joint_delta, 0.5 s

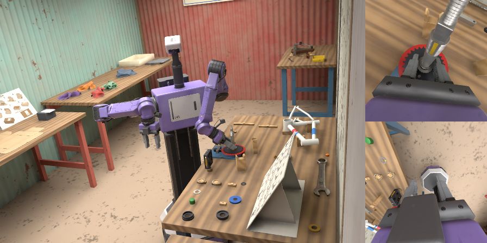R joints 117 63 80 107 -31 -123 124, 469 -280 222, 0 0 -100, -61 -80 0, 51. L joints 140 -11 36 128 -48 -80 14, 357 194 56, 25 72 -64, 95 -32 1, 40. Torso joints 683. Base. Camera 2061 -484 933, -91 21 -35, 27 95 -13

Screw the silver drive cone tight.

R500500500500500500500500 L508497506523462510495513 B500500500
